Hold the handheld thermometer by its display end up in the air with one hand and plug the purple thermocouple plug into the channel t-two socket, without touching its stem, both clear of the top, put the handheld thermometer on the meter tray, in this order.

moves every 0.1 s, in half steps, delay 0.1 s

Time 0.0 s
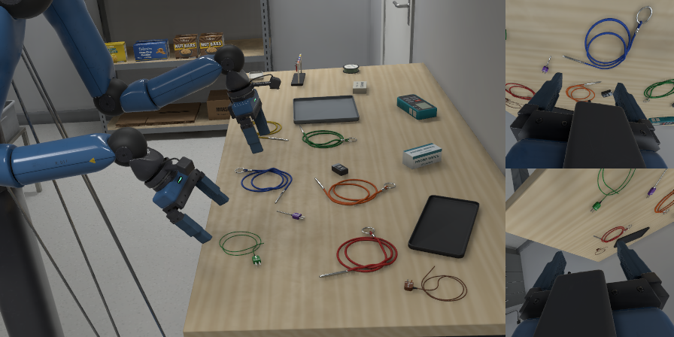C526 R469656509565576501531472591094e351611507 L493657605527596498519497598094e400621611

hold
B500502498
B500506494
B501512488
B502518481
B502524475
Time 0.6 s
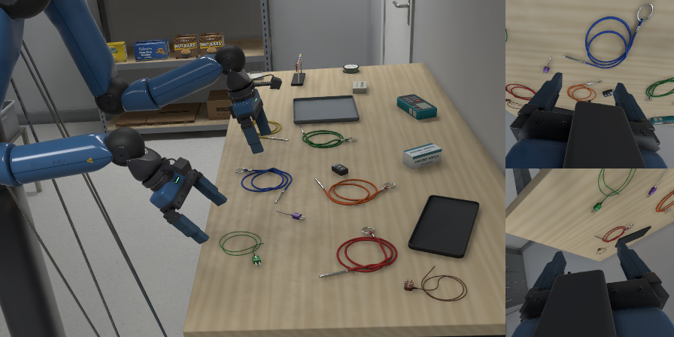C526 R467656509565576499534472589094e349611512 L494657604527596497523496597094e401621615

B503529470
B504535464
B504540458
B505544454
B506547450
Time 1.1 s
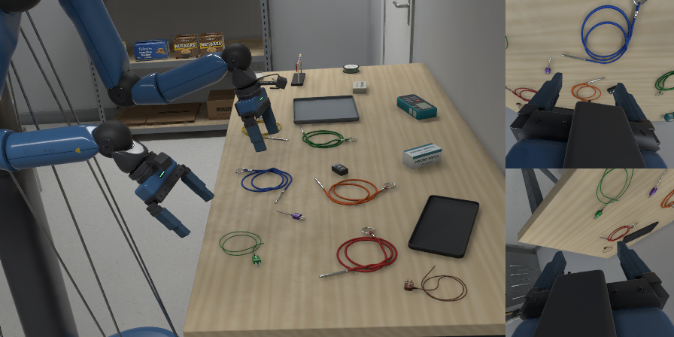C526 R459656515564576491545472584094e343611529 L498657606527596494535497594094e406621626

B506552446
B506555443
B507558439
B508559437
B508561436
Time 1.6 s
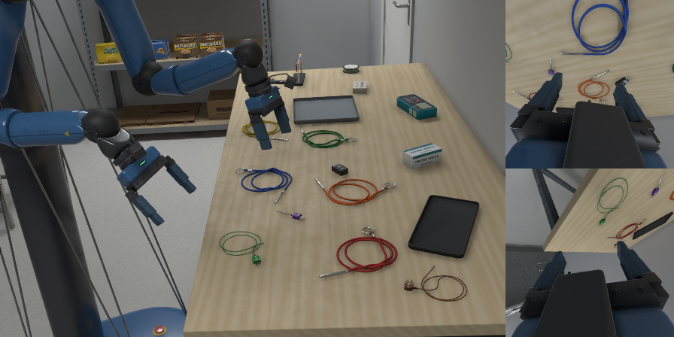C526 R445655528560576476564472571094e336611573 L505657607525596487556497583094e422621649

B508562435
B508563434
B508562435
B508561436
B508560437
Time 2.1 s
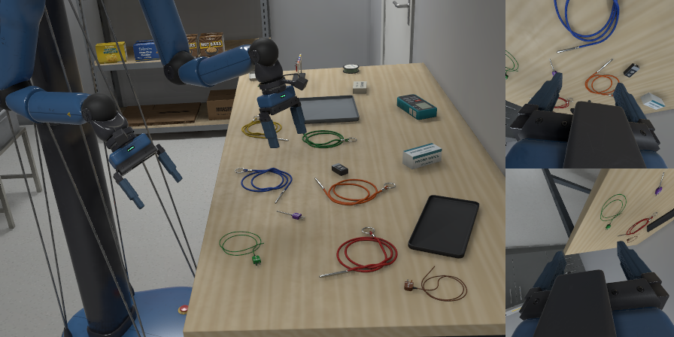C526 R436655543553576463579472555094e338611606 L512657606521596482573497568094e438621664

B508558439
B507556441
B506553445
L500500498 B506550448
B505545452
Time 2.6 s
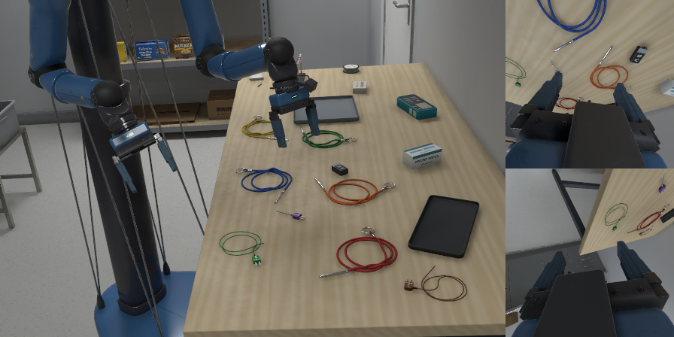C526 R430656560542576451590472534094e353611650 L519657603516596478588497548094e464621679

B504541456
B504536462
B504531468
B502526473
B501521478
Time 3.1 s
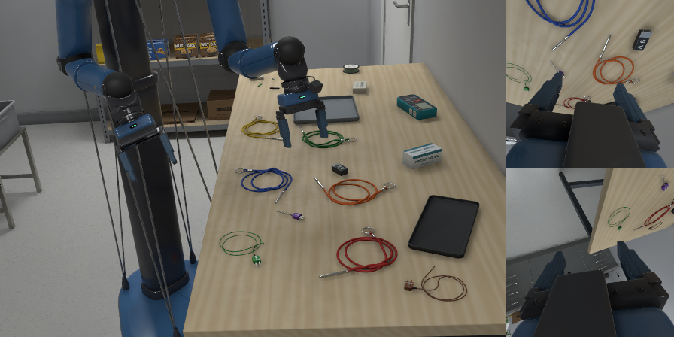C526 R428656571535576445594472521094e364611670 L523657600512596476594497535094e479621683

B501514485
B501508491
hold
hold
hold
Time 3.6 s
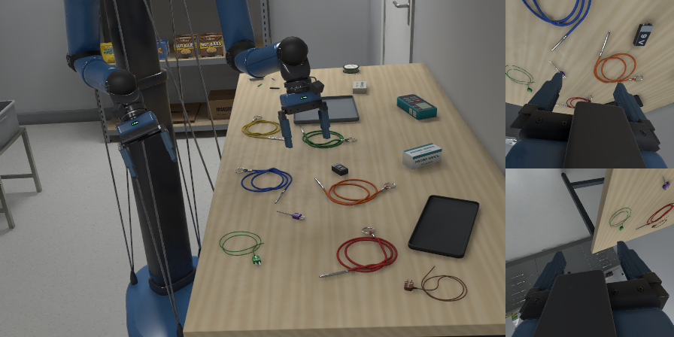C526 R428656573533576444594472518094e367611674 L523657600512596475595497532094e482621684

hold
hold
R502498502502504498460 L503500504500508498500
R502498502505508495460 L505498505501516496500
R506500501510514490460 L510496510505528493500
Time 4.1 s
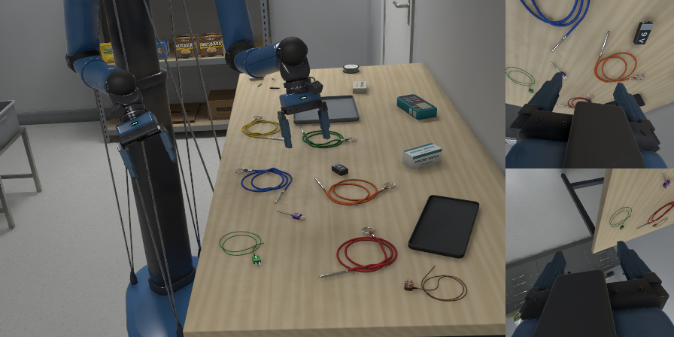C526 R428656573533576444594470516094e367611674 L523657600512596475596496528094e482621684

R510500498514520485500 L515496516506540491500
R516498499518526485460 L523494526506550489500
R522496500520528484469 L535492538506554487500
R531494501519528482500 L548490550506554487500
R536492500519528482500 L555488559506554487500
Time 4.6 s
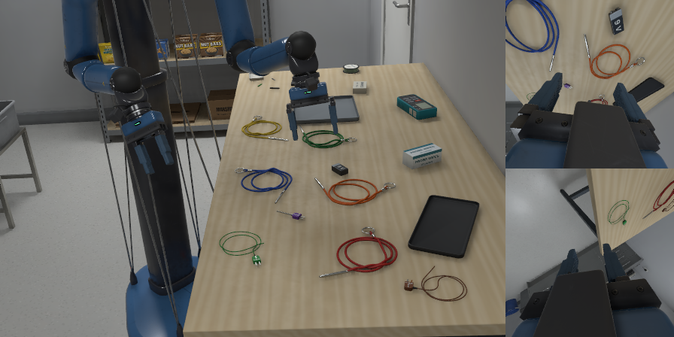C526 R432655573532580449590457490044e367613668 L530655607511596475598485486094e483621686

R540490499518530485500 L563484568506554487500
R544492498518530485500 L566484574508554486500
R550490497520530484500 L571484577508552486500
R554488496520530484500 L573484578506550489500
R559488498518530487500 L575484578506548489500
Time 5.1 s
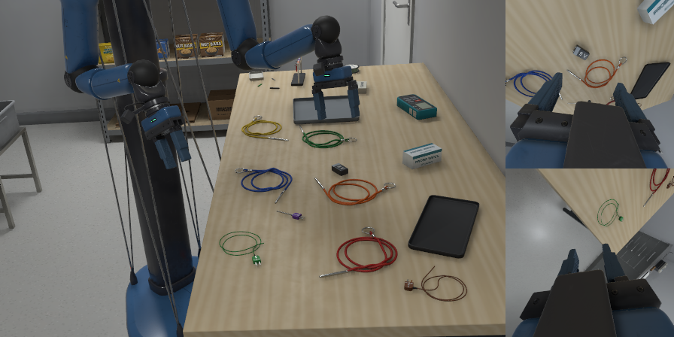C526 R446652572531584455573448455044e371620652 L550651629510596475573476436094e487622692

R562488497518530487500 L575482578506546489500
R564486497518530487500 L575482580506544489500
R564488497518530487500 L575482580504544489500
R566486496518532487500 L573482580504542489500
R566486496518532487500 L573482580504542489500
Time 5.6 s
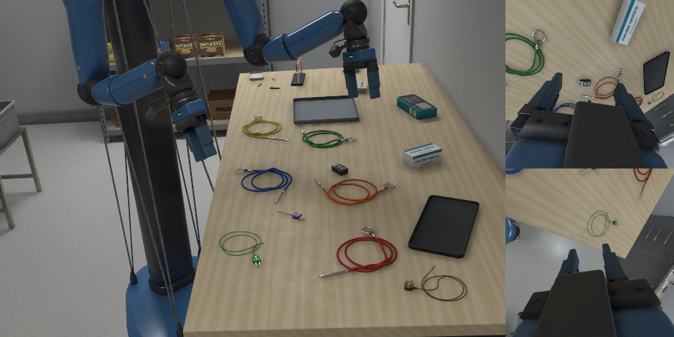C526 R462649571529587460551450430044e382623640 L569646649509596474540473413094e495620694

R566486496518530487500 L575482580506542489500
R566486496518530487500 L575484578506542489500
R566486496518532489500 L575482580504544489500
R564486497518532489500 L573482580504544489500
R563486499518532489500 L573482580506544487500
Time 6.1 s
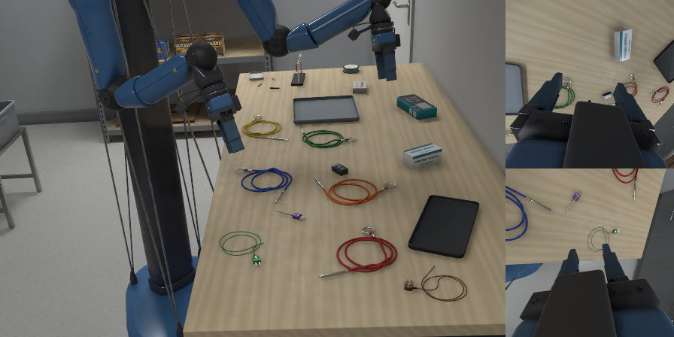C526 R481646570528590466521460411044e399624629 L590642671508596474499474403094e510615698

R559486498517534491500 L573482578506546487500
R557488498517534491500 L573480578504548487500
R552488497517532491500 L573482578504550487500
R548488497517532491500 L571482577506552487500
R545490500517532491500 L566482572506552487500
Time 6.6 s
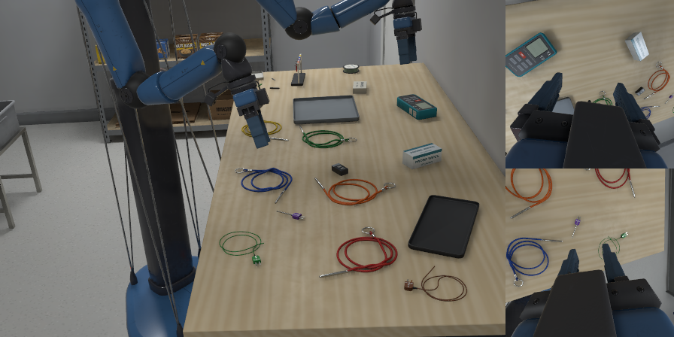C526 R497642570527592472488474404044e415620621 L610637693508596474453481414094e527605706

R540492499517534491500 L560484564505554485500
R534492498517534493500 L553486558505554485500
R526492499517534493500 L543488547505554485500
R520494500515532493500 L533490537505554485500
R514496500513528494500 L523492526504548487500
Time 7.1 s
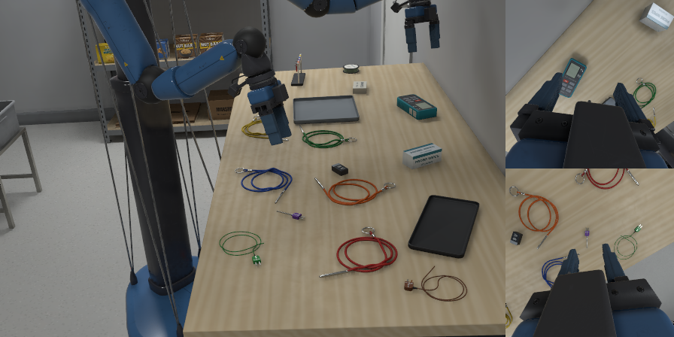C526 R506640570525594479456492411044e425616616 L625634709507596475415493448094e541591714

R508498501511524496500 L515494516502540489500
R504500499508518497500 L508498509503526493500
R502498500504510497500 L503498504503514495500
L500498502502506498500
hold
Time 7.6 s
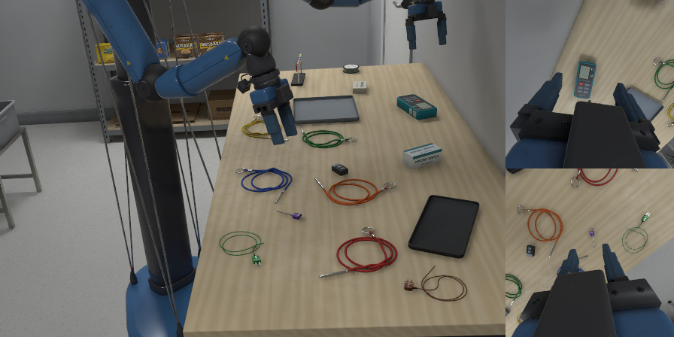C526 R508640570525595482441500419044e428614614 L628633712507597475404500474094e545585716

hold
hold
R500504500 L500502500
R500512500e500512500 L500512500e500512500
R498524500e502526498 L500524500e500528500
R498536500e502538498 L498536498e500540500
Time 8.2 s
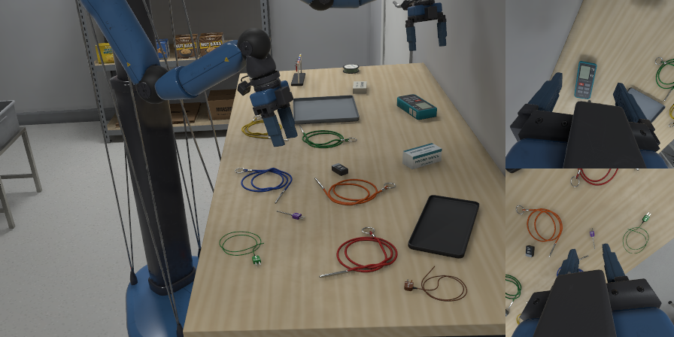C526 R508642570525595482441500419044e428615614 L628635713507597475404500473094e545586716

R500546500e500542500 L500546498e498542500
R500552500e498542500 L500552500e500542500
R500546500e500540500 L500546500e500540500
R500540500e500540500 L498540500e500540500
R498538500e502540500 L498538500e500540500
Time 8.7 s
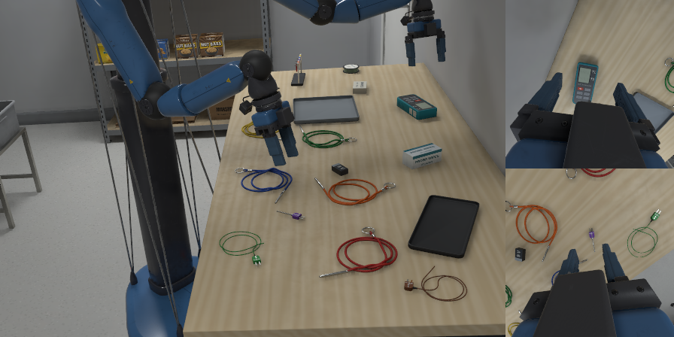C526 R508656570525595482441500419044e427629615 L628649712507597475404500473094e545600716

R498538500e502540500 L498540500e500540500
R500540500e502540500 L500540500e500540500
R500538500e502540498 L500538500e500540500
R500538500e502540498 L500536500e500540500
R500538500e502540498 L500538500e500540500
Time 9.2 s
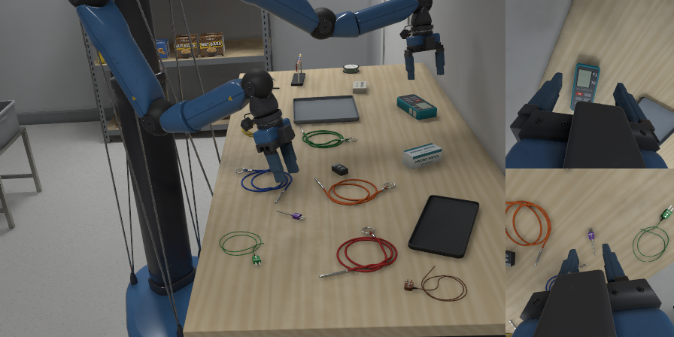C526 R508667570525595482441500419044e427640614 L628660712507597475404500473094e545611716

R498540500e502540500 L500540500e500540500
R498538500e502540500 L500540500e500540500
R500536500e502540498 L498536500e500540500
R500528500e506538497 L498526500e500538502
R500514500e504524497 L500514500e500524502
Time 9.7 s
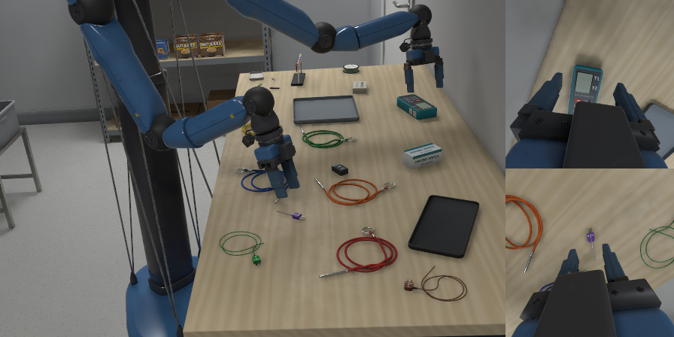C526 R508677570525595482441500419044e427649614 L627669712507597475404500473094e545620716

hold
hold
hold
R498502500
hold
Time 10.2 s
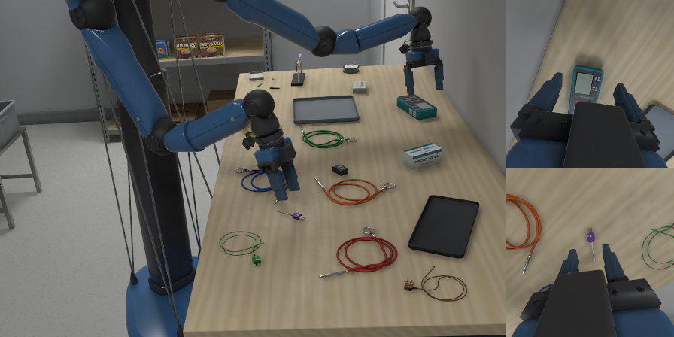C526 R508677570525595482441500419044e428652614 L628670712507597475404500473094e545623716

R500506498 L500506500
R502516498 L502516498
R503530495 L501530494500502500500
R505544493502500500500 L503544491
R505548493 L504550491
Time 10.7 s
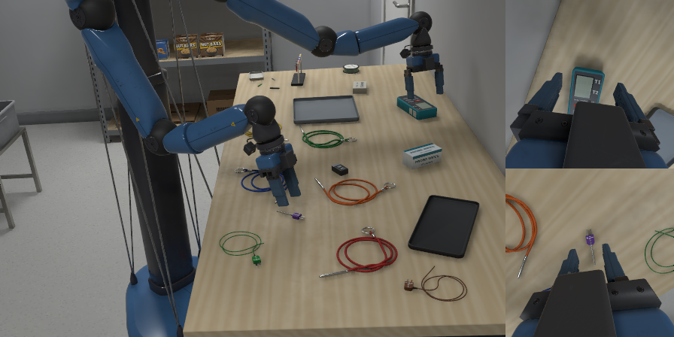C526 R509682569525595482441500419044e427652614 L628675711506597475403500474094e545623716

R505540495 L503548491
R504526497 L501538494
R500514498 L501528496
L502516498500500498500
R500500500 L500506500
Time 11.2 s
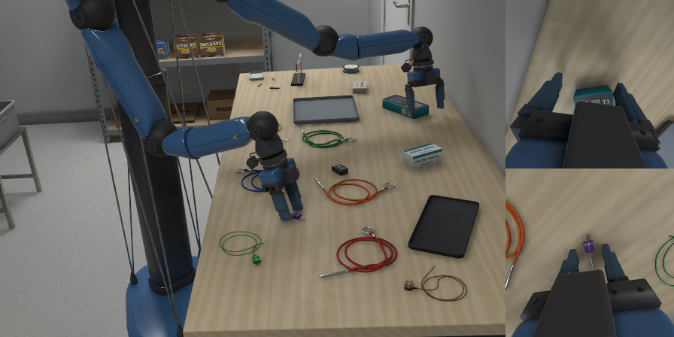C526 R510690567525595482441500419044e426653614 L629686710506597475403500474094e546622715

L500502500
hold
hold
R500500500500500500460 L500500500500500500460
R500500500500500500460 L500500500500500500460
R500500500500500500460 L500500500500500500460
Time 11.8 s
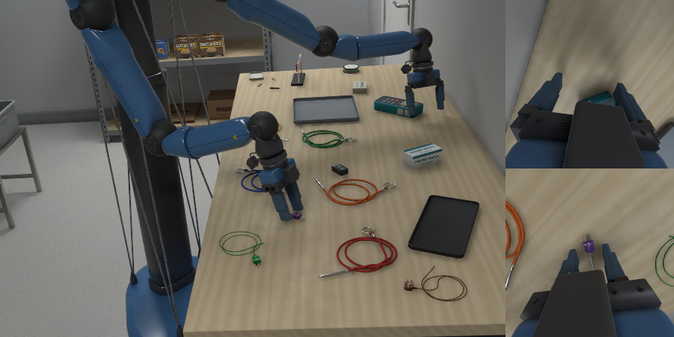C526 R510690567525595482441500419044e426653614 L629687710507597475403500474094e546622715

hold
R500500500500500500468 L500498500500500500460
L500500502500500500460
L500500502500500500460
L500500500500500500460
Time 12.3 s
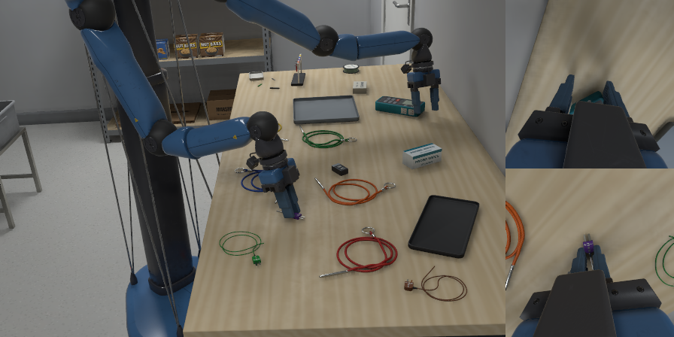C526 R510690567525595482441500419015e426653614 L629686710507597475403500474047e546622715

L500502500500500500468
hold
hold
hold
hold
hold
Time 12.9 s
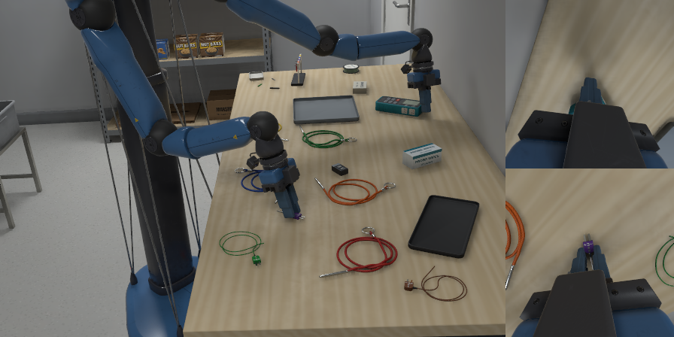C526 R510690567525595482441500419015e426653614 L629687710507597475403500474000e546622715

L500492500
L500482498500500500540
L498470498500494500540
L498462502500486500540
L496458513502474500540
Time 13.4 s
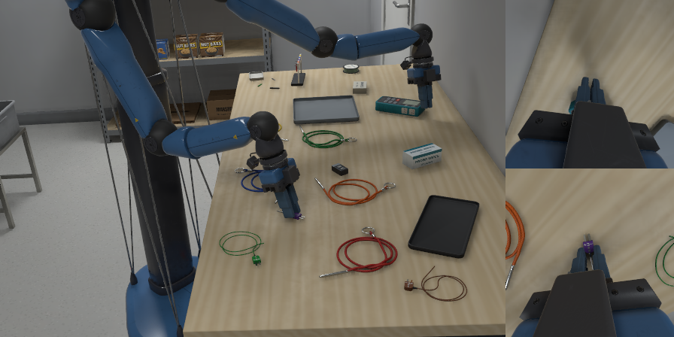C526 R510690567525595482441500419015e426653614 L629681710508597475405500469020e544624715

L492458524502460502540
L488466533500450502540
L485476539500446500540
L485484539500448500530
L488490533498452500500
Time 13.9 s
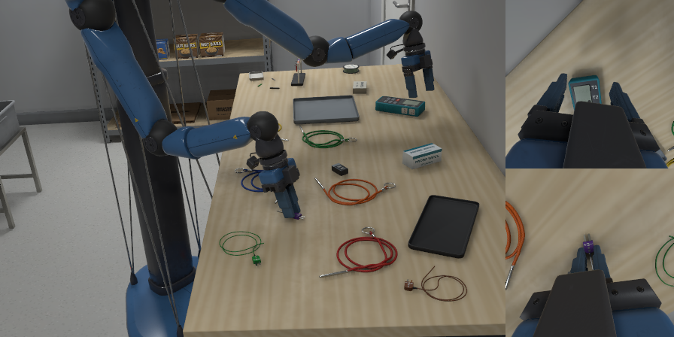C526 R510690567525595482441500419015e426653614 L626673718517597481425500434085e539630716

L492496522498464500500
L496500513500476500500
L499498504500488498500
hold
L500500500500500500500
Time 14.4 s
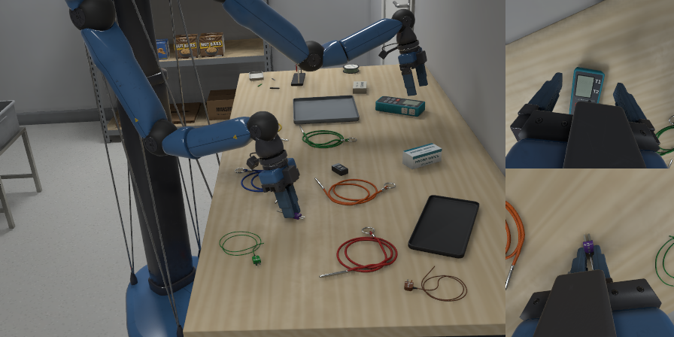C526 R510690567525595482441500419015e426653614 L624672722522596485444500417094e535635717

hold
hold
hold
L500510498
L502524498
L503538495
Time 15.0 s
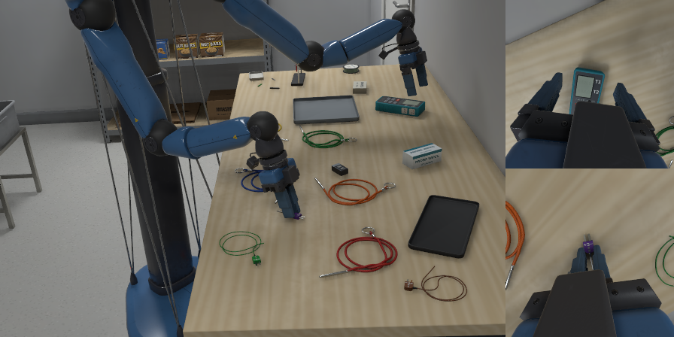C526 R510690567525595482441500419015e426653614 L624673722522597485444500417094e535635717

L503546495
L506546497
L506538497
L504526497
L500516498
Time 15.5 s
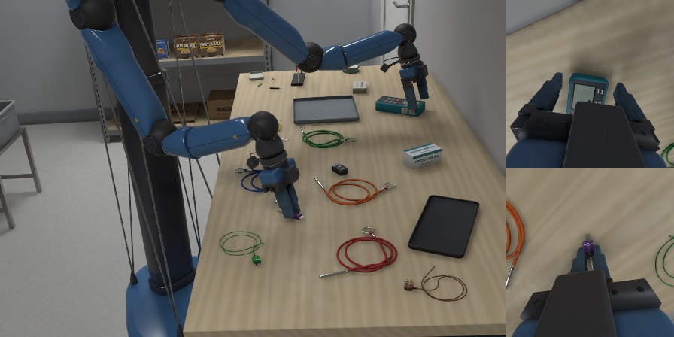C526 R510690567525595482441500419015e426653614 L625684721521597485444500417094e534635716

L500506500
L500502500
hold
L500500500500500500460
L500498500500500500460
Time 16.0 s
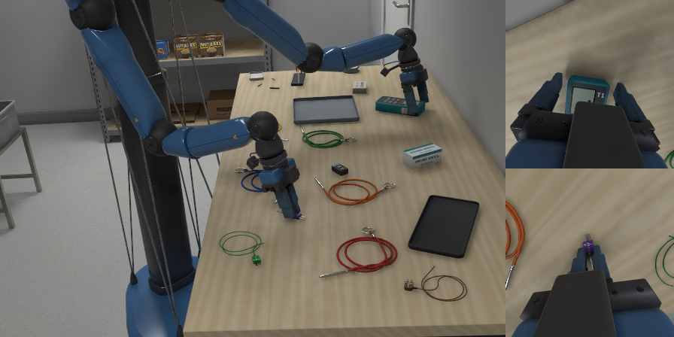C526 R510690567525595482441500419015e426653614 L626687720521597485444500417094e534635716

L500498500500500500460
hold
L500498500500500500460
L500498500500500500460
L500498500500500500490
L500498500500500500490
L500498500500500500490
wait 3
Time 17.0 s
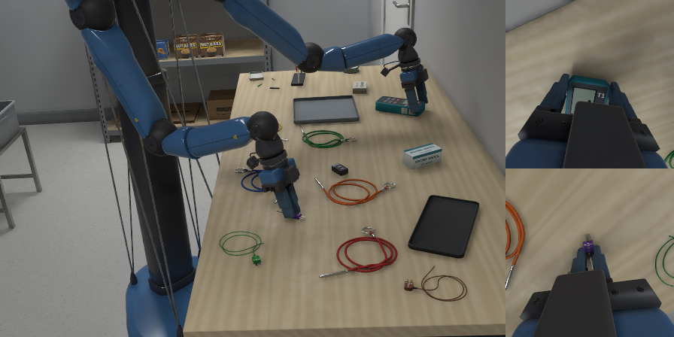C526 R510690567525595482441500419015e426653614 L626686720522597485444500417072e534635716

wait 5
R500494500 L498490498
R500486502 L498480498500502500500
R505472507506496497500 L497468492498510500500
R511460516511492492500 L493456485494520501500
R524454534518490487500 L486448466490532500500
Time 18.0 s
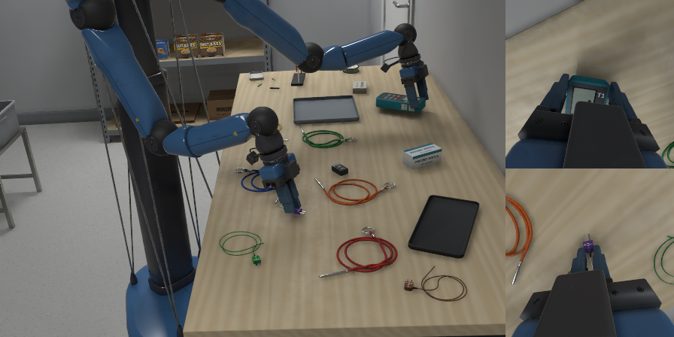C526 R511686569527595485443504418015e427652614 L625682719521596482439499420072e534635716

R537454550523486484500 L476446447487540496500
R550458564525484481500 L469448426485544495500
R558462575523484482500 L466448411485544495500
R563466578521486482500 L462450403487542494500
R563470578519488482500 L460454402486538492500
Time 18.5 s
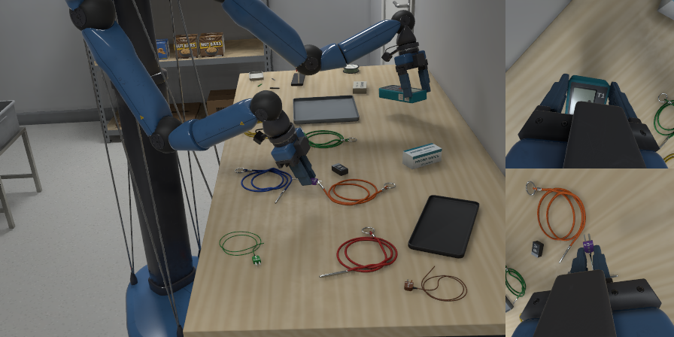C526 R525674587543590511458531414015e433649613 L617666698515591462412494453072e533637712

R563474580517490483500 L459456398486536490500
R563474580517490483500 L459456398486534490500
R563476580516490485500 L457458398486532490500
R565476580515490483500 L459458398486532488500
R565478578515490483500 L459462398485530486500
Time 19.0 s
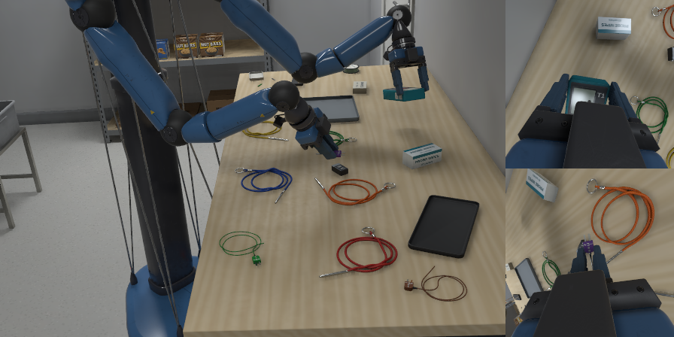C526 R543667610554579529473549417015e440646617 L606655670509584447401500483072e529641704

R565478578515490483500 L459462398483530487500
R565478578515490481500 L459460398483532485500
R566476575517490479500 L459462398482534481500
R568476575518490478500 L460464402480536477500
R568476571518490476500 L464466411477536476500
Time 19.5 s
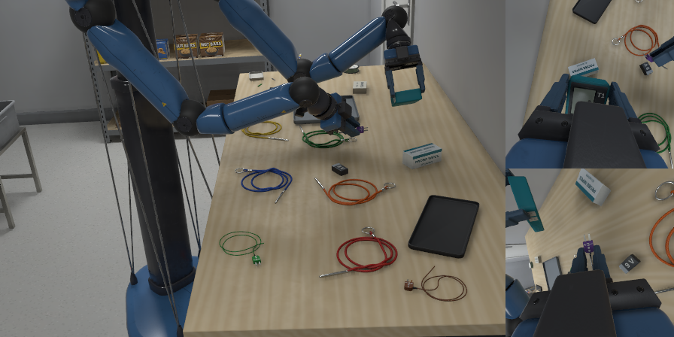C526 R562661631562563547491565425015e449641620 L595645642504573432402517513072e526643695

R564476560519490472500 L471470428477534474500
R559476544519492472500 L478478447479528475500
R547478526517494479500 L486486468484520480500
R536482510509496484500 L493492485490512488500
R524488500504498491500 L497494494495506493500
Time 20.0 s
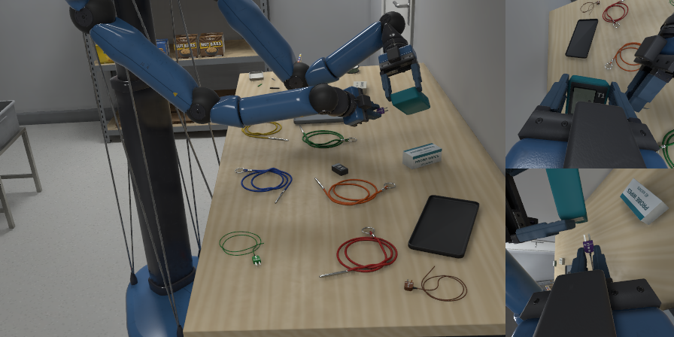C526 R576655642569541560511576435015e457633621 L590640629499560420413539530072e523644693

R515492495
R508496497
hold
hold
hold
hold
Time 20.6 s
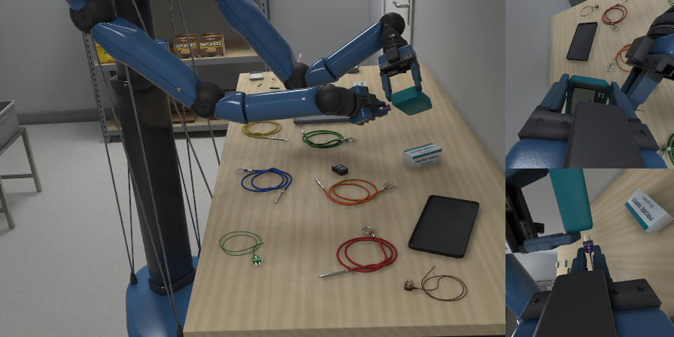C526 R579654641570540560512576436015e459630620 L590640629499559420414540531072e523644693

hold
R498498498
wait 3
R500494500500498500500
R502490500
R504492499
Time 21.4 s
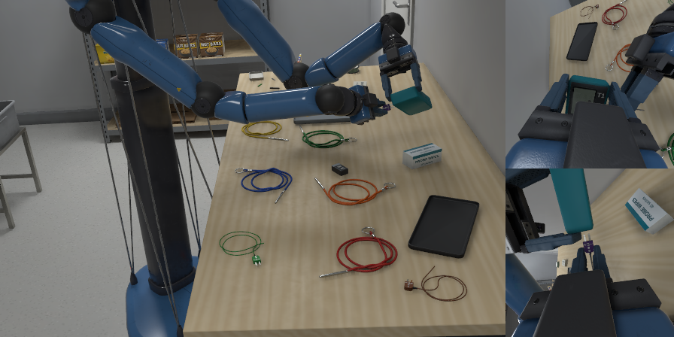C526 R579653641569539560512576436015e459630620 L590640629499559420414540531072e523644693

R504496499
R504494499
R504494499
R504496499
R504498497
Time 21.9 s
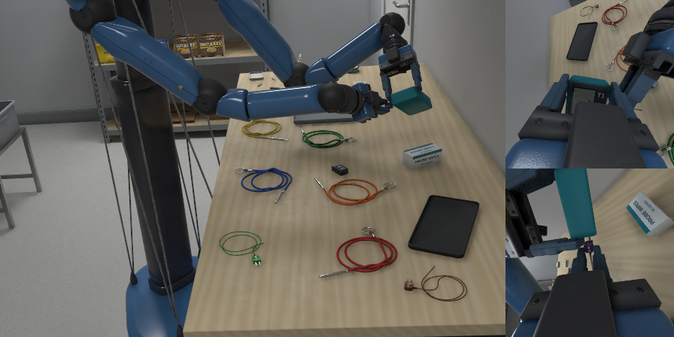C526 R580652641569540561512576436015e461628620 L590640629499559420414540531072e523644693

hold
R502498500
hold
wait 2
R502496500500500498500
R506496497
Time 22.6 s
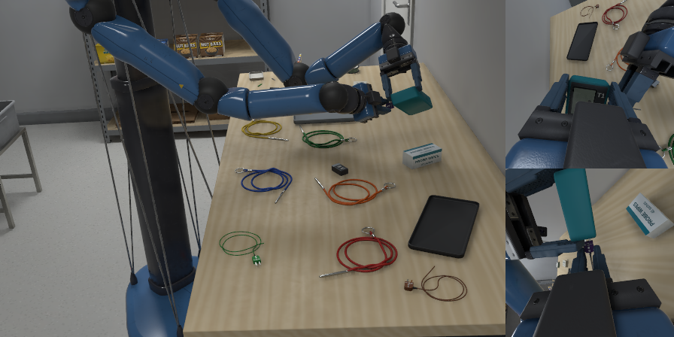C526 R581652640569539561513576436015e462627620 L591640629499559420414540531072e523644693

R508494497
R511492496500502498500
R513492496501502496500
R513492496501502496500
R515490493499504496500
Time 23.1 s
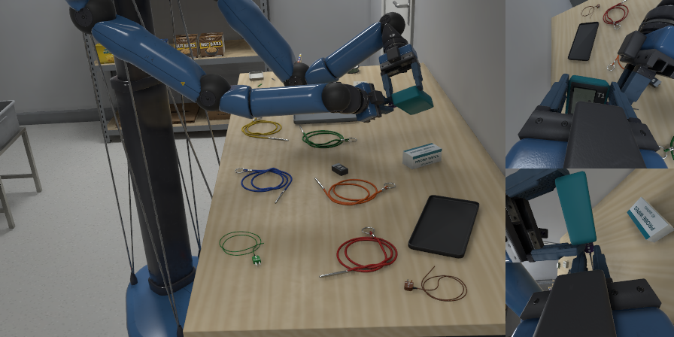C526 R583652640569538561514576437015e463625619 L591639629500559419414542530072e523644693

R517488493
R515488493499504496500
hold
hold
R506494497
R498496498502502500500
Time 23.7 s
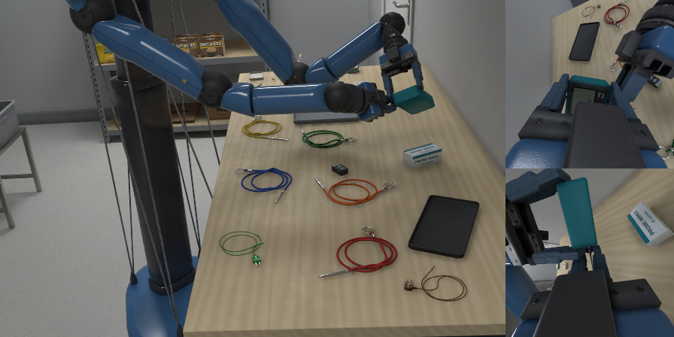C526 R584651639570538561515575436015e465623619 L591639629501559419415543530072e523644693

R490500502501502504500
R490500502501500504500
R492500503
hold
hold
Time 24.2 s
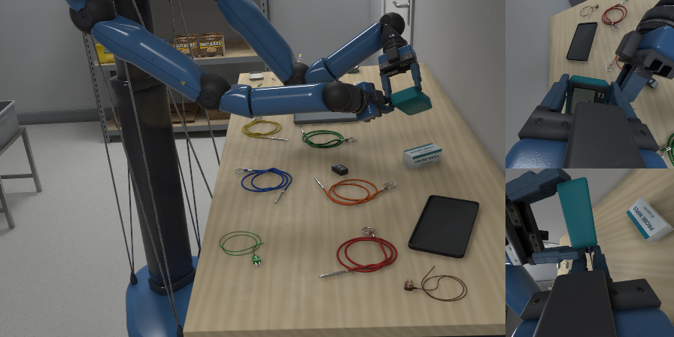C526 R583651640569539560513576436015e463625619 L590640629499560420413540531072e523644693

hold
R498498500500498500512
hold
hold
hold
hold
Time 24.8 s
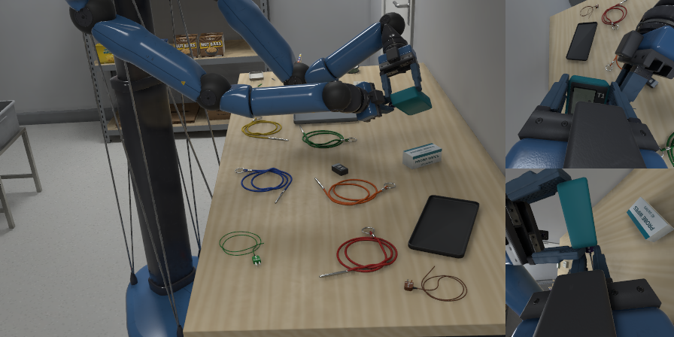C526 R583651640569539561513576436024e464625619 L590640629499560420414540531072e523644693

R500498500
hold
hold
hold
hold
R491498497
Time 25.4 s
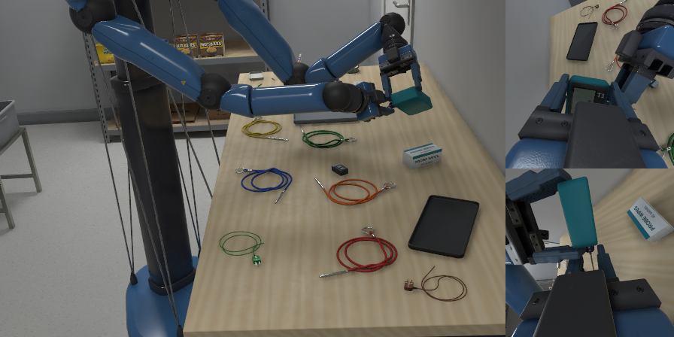C526 R583651640569539561513576436027e464624619 L590640629499559420414540531072e523644693

R482496493
R469492485
R455488478 L500500502502500500500
R438482470 L505510503506498501500
R424480463 L511522504511496504500
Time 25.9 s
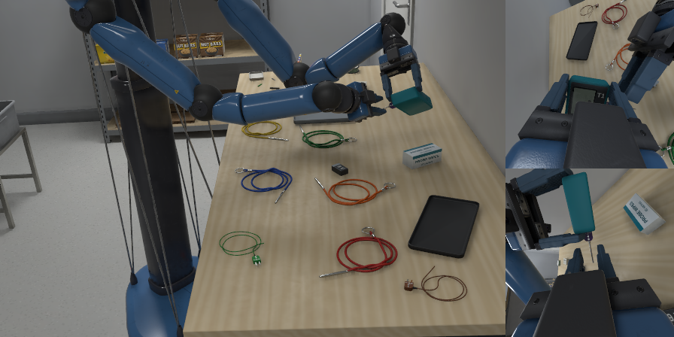C526 R575649636569539561513576436027e458631618 L591640629499560420413540531072e523644693

R418480460 L521536506520494509500
R422480463500500500540 L528546511524492510500
R440484472500500500540 L526542510522492508500
R460490483502498500540 L518532507517494505500
R480494491502498500540 L509514504
